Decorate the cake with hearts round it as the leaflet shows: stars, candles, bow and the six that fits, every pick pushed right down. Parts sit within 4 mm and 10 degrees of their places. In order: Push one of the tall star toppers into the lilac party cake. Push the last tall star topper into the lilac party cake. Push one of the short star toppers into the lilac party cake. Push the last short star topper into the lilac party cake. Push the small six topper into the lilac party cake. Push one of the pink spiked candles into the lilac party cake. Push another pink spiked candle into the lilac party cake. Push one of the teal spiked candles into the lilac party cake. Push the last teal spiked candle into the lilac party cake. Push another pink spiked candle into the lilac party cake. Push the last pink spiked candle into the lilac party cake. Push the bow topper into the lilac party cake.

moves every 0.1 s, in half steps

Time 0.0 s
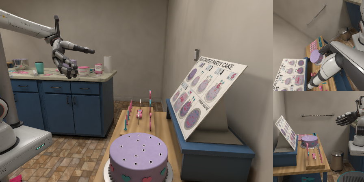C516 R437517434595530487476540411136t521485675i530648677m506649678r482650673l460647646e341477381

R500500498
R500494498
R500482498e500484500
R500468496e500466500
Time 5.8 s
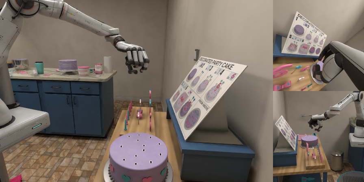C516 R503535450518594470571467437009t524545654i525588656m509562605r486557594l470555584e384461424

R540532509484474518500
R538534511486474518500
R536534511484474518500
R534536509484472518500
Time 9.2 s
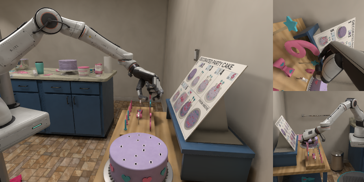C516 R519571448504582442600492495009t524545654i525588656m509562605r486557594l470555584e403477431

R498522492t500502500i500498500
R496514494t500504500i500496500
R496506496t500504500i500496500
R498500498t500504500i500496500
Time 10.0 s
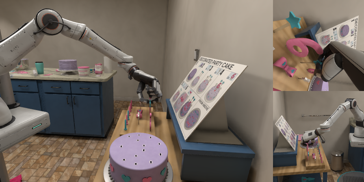C516 R519574447504582442600492495000t525552655i526580657m509562605r486557594l470555584e404478432

Rt500504500i501495500
Rt500500499i500499499r500500499
Rm500500498r500501497l500500498
Rt500500499m500500496l500501497
Rt500502500i500498500m500500496r500501497
R496496498m500500497r500500498l501500498
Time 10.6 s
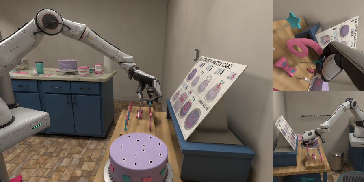C516 R519574447504582442600492495000t524552654i526578656m509562602r486558591l470556582e404478432

R496486498r500500498
R498476500t500502499
R498468500
R498464498
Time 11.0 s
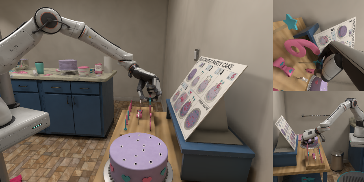C516 R519571447504582442600492495000t524553655i526578657m509562600r486557589l470556580e403477431

R498460498
R500460492
R507460476
R515454456
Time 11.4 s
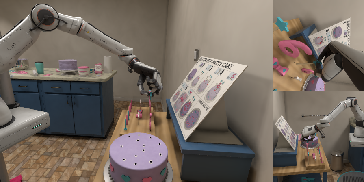C516 R520562445504582442600492495000t524553655i526578657m509562600r486557589l470556580e401474429

R522450431
R524450415502502502500
R521454403
R519456399
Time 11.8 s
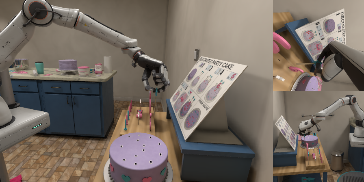C516 R525552427502582443600493494000t524553655i526578657m509562600r486557589l470556580e400470420

R511464400
R505466398498502498500
R497472394
R491476392
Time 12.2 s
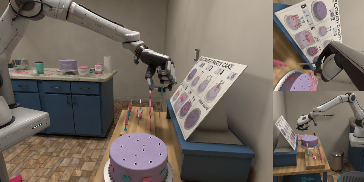C516 R527545405502582442599493493000t524553655i526578657m509562600r486557589l470556580e397464411

R483482394
R477486395
R473492397500502500500
R469494399
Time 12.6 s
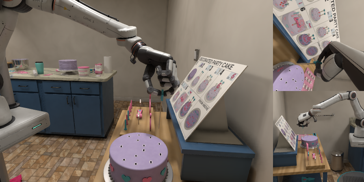C516 R522543382502582443599492493000t524553655i526578657m509562600r486557589l470556580e390459402

R465500401
R466504409
R470508429
R477508449
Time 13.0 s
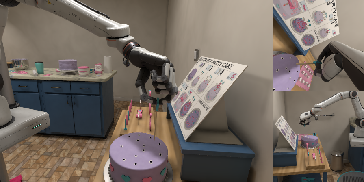C516 R516544362502582443599492493000t524553655i526578657m509562600r486557589l470556580e384456396

R483508466
R487508478
R492508486500502500500
R496506492
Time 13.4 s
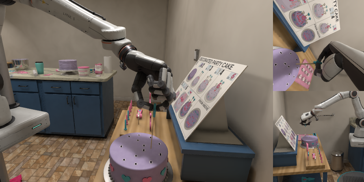C516 R513546357502582443599492492000t524553655i526578657m509562600r486557589l470556580e383455395

R498502498
hold
hold
hold
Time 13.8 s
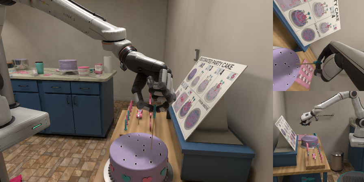C516 R513547357502582442599492492000t524553655i526578657m509562600r486557589l470556580e384456395

hold
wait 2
R502498500498498498500
R508500502
R510502504498498498500
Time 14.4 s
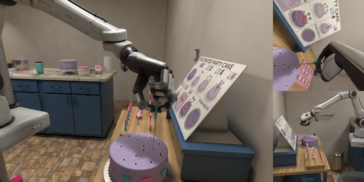C516 R515547357503581442599492493000t524553655i526578657m509562600r486557589l470556580e384456395

R512502504498498496500
R510504504
R510506502498498498500
R510506502498498496500
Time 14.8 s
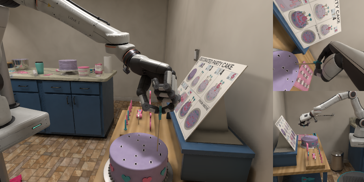C516 R518549358505580440599490494000t524553655i526578657m509562600r486557589l470556580e387457395

R510508504500498496500
R506506500500498498500
R502504496
R500502494
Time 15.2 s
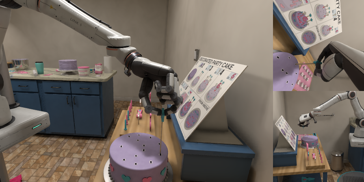C516 R520550358506580440599489495000t524553655i526578657m509562600r486557589l470556580e389458395

R498502494
R500502494
R500502496
R498504498
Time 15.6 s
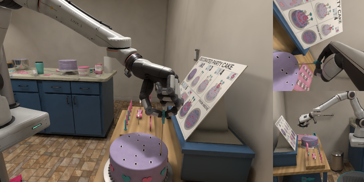C516 R521551357506580440599488495000t524553655i526578657m509562600r486557589l470556580e389458395

R496504500
R496504502
hold
R496500500
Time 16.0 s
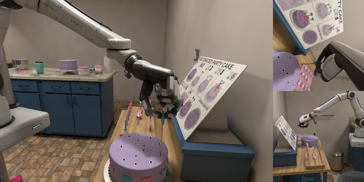C516 R520552358507580440599488495000t524553655i526578657m509562600r486557589l470556580e390458395

hold
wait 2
R498502498500498500500
R496508498
R496514498500498498500
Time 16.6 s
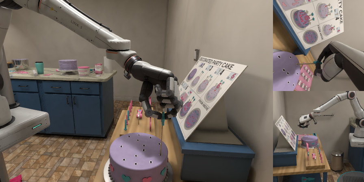C516 R520553357507580440599489496000t524553655i526578657m509562600r486557589l470556580e390459395

R498514498
R498514498
R498512500
R496510500
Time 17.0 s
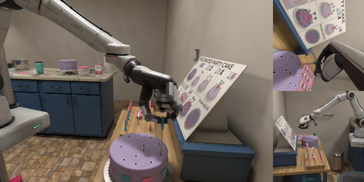C516 R520557357508580440599488497000t524553655i526578657m509562600r486557589l470556580e391459395

R496508500t500501500
Rt500501500i500499500
R498502498t500499500i500501500
Rt500499500i500502500
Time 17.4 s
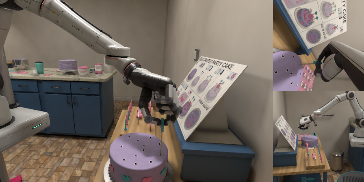C516 R520558358508580440599488497000t524552655i526578657m509562600r486557589l470556580e391459395

Rt500498500i500502500
Rt500497500i499503500
Rt500494500i499507500m500500501r500500501l500500501
Ri499507499m500500503r500500503l500500502
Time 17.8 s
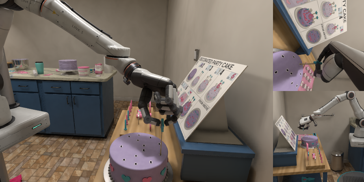C516 R520559357508580440599488497002t524549655i525583657m509562601r486557589l470556581e391459395

Rl500500503
R496496500m499500503r500500503
Rl500500502
R496494502m500500502
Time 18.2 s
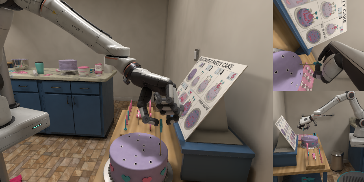C516 R520558358508580440599488497008t524545655i525588656m509562604r486557593l470556584e391459395

R496492502m500500501
R496488504
R494484508i500501500
R492472514
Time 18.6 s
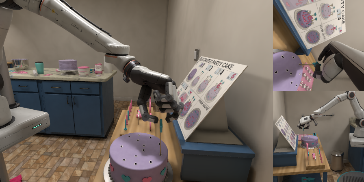C516 R520556359508580440599488497008t524545655i525588657m509562605r486557593l469556584e390459395

R489464522
R489464534
R491474548500498500500
R492480568498498500500
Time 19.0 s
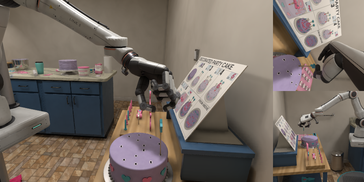C516 R518550367509580440599487498008t524545655i525589657m509562605r486557593l469556584e386457397

R490482586496496502500
R493486598
R495490602498496504500
R495494604498496504500
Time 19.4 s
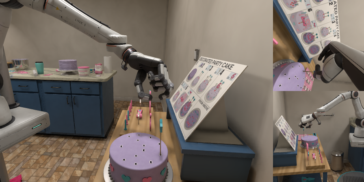C516 R517547387509578439599489501008t524545655i525589657m509562605r486557593l469556584e385457403

R495496606498496504500
R495500604498496504500
R495502604
R497504604500498502500
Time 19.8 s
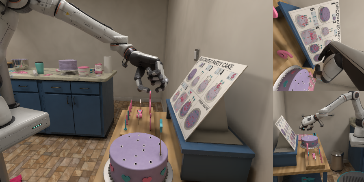C516 R517547408509578438600491503008t524545655i525589657m509562605r486557593l469556584e388459411

R499506600500498504500
R499508602
R499510602502500502500
R499512602502500502500
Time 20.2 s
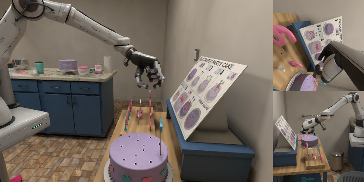C516 R517549434508578438600493504008t524545655i525589657m509562605r486557593l469556584e394465421

R499514602502500502500
R501516602504502502500
R501516598506502500500
R501516598506502500500
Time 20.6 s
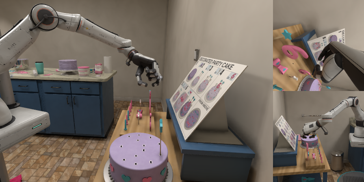C516 R518553457506579439600495502008t524546655i525589657m509562605r486557593l469556584e399475433

R501518600508504498500
R503522598510506498500
R503524596510506498500
R502524590512504498500
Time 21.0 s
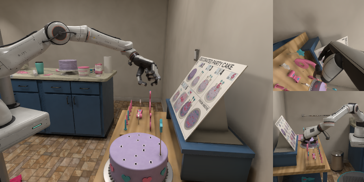C516 R519558480504583444600494498008t524546655i525589657m509562605r486557593l469556584e405491445

R502526582514504496500
R502524562512504496500
R501520544510504498500
R501516528
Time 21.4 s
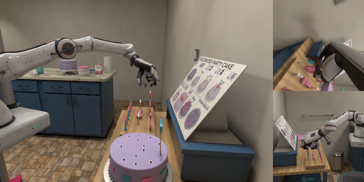C516 R520564495503587451600493494008t524545655i525589657m509562605r486557593l469556584e408507453

R500516516504500498500
R500512506
R500506500
hold
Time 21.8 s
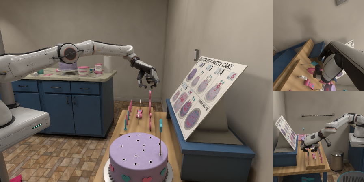C516 R520567498504588452599492493008t524545655i525589657m509562605r486557593l469556584e409511455

R498500498
hold
hold
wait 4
R500504492
